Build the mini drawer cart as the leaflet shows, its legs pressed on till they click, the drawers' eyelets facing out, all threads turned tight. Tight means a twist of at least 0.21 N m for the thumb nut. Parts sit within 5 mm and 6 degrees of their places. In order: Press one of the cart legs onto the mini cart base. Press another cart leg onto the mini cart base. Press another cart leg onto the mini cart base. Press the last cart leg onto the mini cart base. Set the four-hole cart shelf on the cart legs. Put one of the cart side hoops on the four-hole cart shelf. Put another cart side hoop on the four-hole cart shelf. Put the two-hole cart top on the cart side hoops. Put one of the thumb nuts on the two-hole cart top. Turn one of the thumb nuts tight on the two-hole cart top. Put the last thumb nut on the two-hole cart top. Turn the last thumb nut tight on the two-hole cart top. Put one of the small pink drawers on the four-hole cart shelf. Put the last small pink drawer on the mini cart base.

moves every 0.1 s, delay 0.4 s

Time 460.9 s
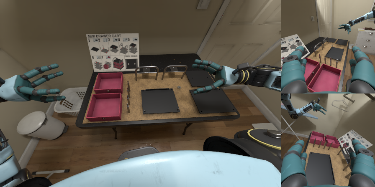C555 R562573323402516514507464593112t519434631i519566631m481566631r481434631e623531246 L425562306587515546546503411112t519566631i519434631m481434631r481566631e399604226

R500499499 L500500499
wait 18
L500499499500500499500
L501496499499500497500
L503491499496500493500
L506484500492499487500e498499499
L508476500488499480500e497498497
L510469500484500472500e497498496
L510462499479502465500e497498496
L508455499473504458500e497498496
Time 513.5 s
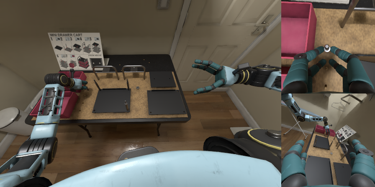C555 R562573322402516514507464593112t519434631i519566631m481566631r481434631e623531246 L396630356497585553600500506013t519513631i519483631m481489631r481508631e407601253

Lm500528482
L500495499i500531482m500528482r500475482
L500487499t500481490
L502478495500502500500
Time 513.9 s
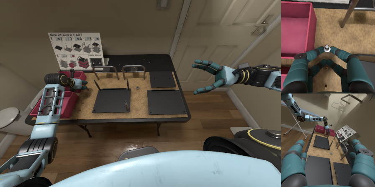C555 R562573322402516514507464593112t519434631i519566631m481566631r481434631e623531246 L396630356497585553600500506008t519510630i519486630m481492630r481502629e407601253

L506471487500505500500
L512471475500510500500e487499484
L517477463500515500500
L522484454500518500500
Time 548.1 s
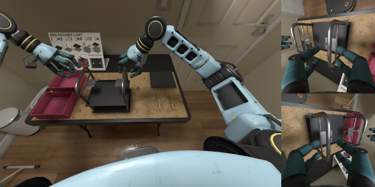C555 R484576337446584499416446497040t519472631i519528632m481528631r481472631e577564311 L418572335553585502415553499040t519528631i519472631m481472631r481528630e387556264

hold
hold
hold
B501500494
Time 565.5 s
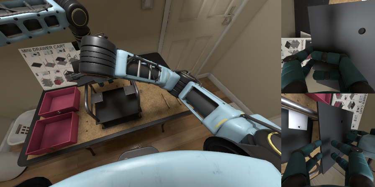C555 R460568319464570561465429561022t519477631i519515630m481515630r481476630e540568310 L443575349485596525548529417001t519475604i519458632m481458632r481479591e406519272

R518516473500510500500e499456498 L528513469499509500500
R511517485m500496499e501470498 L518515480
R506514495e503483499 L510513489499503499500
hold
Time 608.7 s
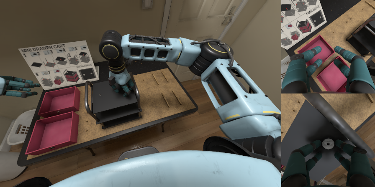C555 R479592319500600500586500449032t518476631i519525631m481524631r481476631e555545315 L380580312523582553592500460030t519522631i519476631m481477631r481522631e375553209

Rt500501500
Rt500506498i500490497m500491497r500509497
Rt500511496i500482493m500483494r500517494
R501500499500503500500t500514494i500477490m500479491r500521491
R498499501500520500500t500513495m500485493r500515493
R496499504500541500500t501513496m500492497r500508497
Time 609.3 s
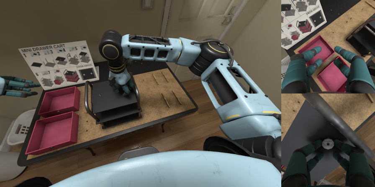C555 R479592319500600500586500449024t518480631i519520631m481520631r481480631e555545315 L380580312523582553592500460030t519522631i519476631m481477631r481522631e375553209

R495499506500559500500t501512497i500481493m500495499r500505499e494495499
R495499509500569501500t500510497i500482493m500497499r500503499
R497499510500574501500t500509498i500484495m500498500r500502500
R499499511500575500500t500507498i500488496m500502501r500498501
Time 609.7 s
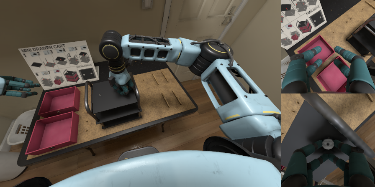C555 R478592319500600500581500441020t518482630i519518631m481506626r481494626e554545315 L380580312523582553592500460030t519522631i519476631m481477631r481522631e375553209

R501499510500568500500t500505499i500491498m500505502r500495502
R502500509500556500500t500503499i500493498m500506502r500494502e498497500
R502500505500537500500i500495498m500507502r500493502
Rt500502500i500496499m500506502r500494502
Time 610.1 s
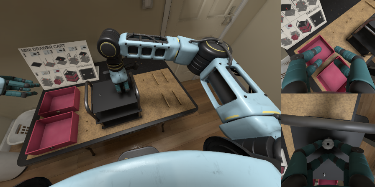C555 R476592322500600500521500402021t518482630i519519631m481506627r481493627e553544315 L380580312523582553592500460030t519522631i519476631m481477631r481522631e375553209

Rt500501500
Rt500503499i500493498m500501500r500500501
Rt500504499i500491497m500498499r500502499
Rt500505499m500497499r500503499
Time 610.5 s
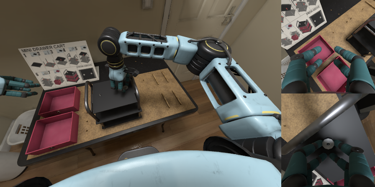C555 R476592324500600500464500407022t518481631i519520631m481512629r481487629e552544315 L380580312523582553592500460030t519522631i519476631m481477631r481522631e375553209

R501499499500499500500t500503499i500493498r500502499
R501499498500491500500t500501500i500498500m500500501r500499501
R500499496500479500500t500499500i500501500m500503501r500497501
R500500493501459501500t500497500i500504500m500506501r500495501
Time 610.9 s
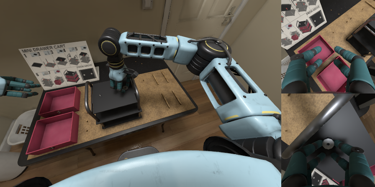C555 R477592324500600500460500408022t518481631i519519631m481514629r481486629e552544315 L380581312523582553592500460030t519522631i519476631m481477631r481522631e375553209

R500500490501442501500t500495500i500505500m500507500r500494500
R502500488500430500500r500495500e501501500
R504500487500425500500t500498500i500502500m500505500r500494500
R507499488500423500500t500499500m500505501r500495501
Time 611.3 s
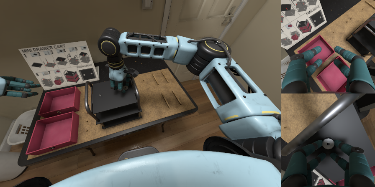C555 R476592324500600500478500403025t518480631i519521631m481515630r481485630e552544315 L380581312523582553592500460030t519522631i519476631m481477631r481522631e375553209

R508499489500426500500r500496501
R508499492500445500500m500503501r500497501
R505500495500468500500
hold
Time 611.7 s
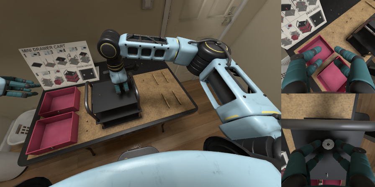C555 R477592320500600500552500415032t518476631i519525631m481521630r481479630e553545315 L380580312523582553592500460030t519522631i519476631m481477631r481522631e375553209

Rm500501500
hold
hold
Rt500505500i500494500m500495500r500505500
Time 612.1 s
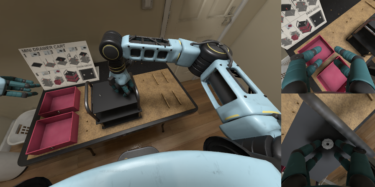C555 R478592318500600500586500448032t518476631i519525631m481524631r481476631e555546315 L380580312523582553592500460030t519522631i519476631m481477631r481522631e375553209

hold
Rr500505500
Rt500502499i500495498m500496499r500504499
Rt500507497i500487495m500489496r500511496
Rt500513495i500480491m500481492r500519492
R501499500500503500500t500514495i500478491m500481492r500519492
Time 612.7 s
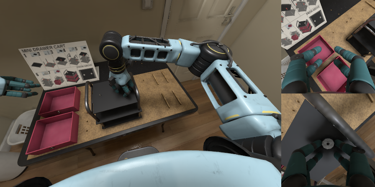C555 R478592318500600500586500449025t518479631i519521632m481521631r481480631e555546315 L380580312523582553592500460030t519522631i519476631m481477631r481522631e375553209

R498499502500520500500t500514495i500477491m500486494r500514494e496496500
R496499504500541500500t500513496i500479492m500493498r500507498 Le500500501
R495499506500559500500t500511497i500481493m500496499r500504499e494494499
R495499509500569500500t500509497i500484494m500498499r500502499
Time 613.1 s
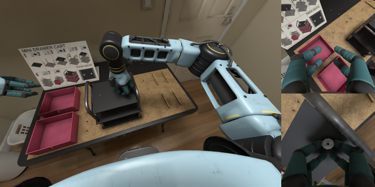C555 R478592318500600500586500449021t518481630i519519630m481506626r481494626e555546315 L380580312523582553592500460030t519522631i519476631m481477631r481522631e375553209

R497499510500574500500t500507498i500487495m500501500r500499500
R499499511500575500500t500505498i500490497m500504501r500496501
R501499510501567500500t500504499i500492498m500506502r500494502
R502499508501556500500i500493498e498498500
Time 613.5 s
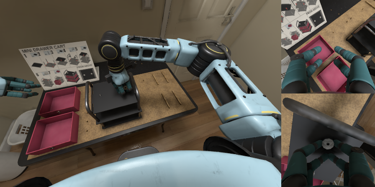C555 R477592320500600500549500413021t518481630i519519631m481506627r481494627e553544315 L380580312523582553592500460030t519522631i519476631m481477631r481522631e375553209

R502499505500537500500t501506499i500490497m500501501r500499501e498498500
R502499502500520500500t501508498i500487496m500497499r500503499e498498500
Rt500509497i500486495m500495498r500506498
Rt500508498i500487496m500497499r500503499
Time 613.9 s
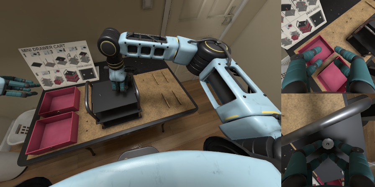C555 R476592324500600500477500403022t518481630i519519631m481511628r481489628e552544315 L380580312523582553592500460030t519522631i519476631m481477631r481522631e375553209

Rt500506499i500490497m500501501r500499501
Rt500504499i500493498m500505502r500495502
R501499499500499500500t500503499i500495498m500504501
R501499498500491500500t500501500i500498500m500500499r500500499
